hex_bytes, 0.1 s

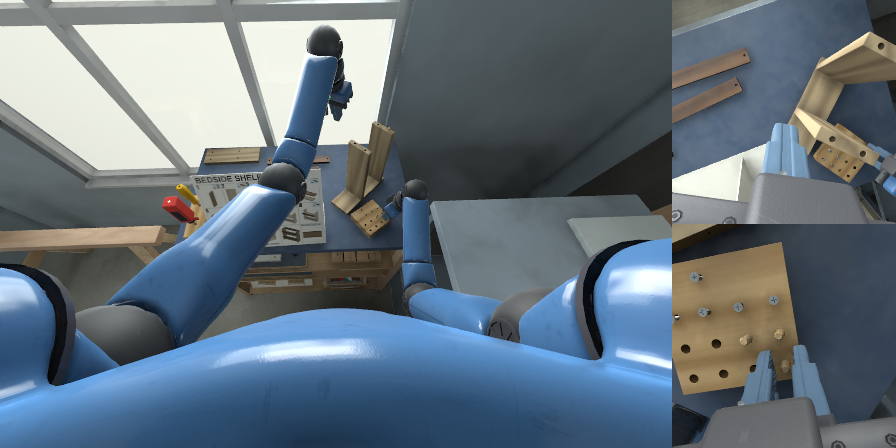R 206 773 451, -16 97 20, 79 0 62, 18. L 6 463 636, 13 95 29, 89 1 -45, 0. Base. Head -2 62. Camera 1677, 0 88 47, 100 0 0

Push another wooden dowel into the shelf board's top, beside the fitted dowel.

800800800800800800FA4800800800800800800FFB800800800800800
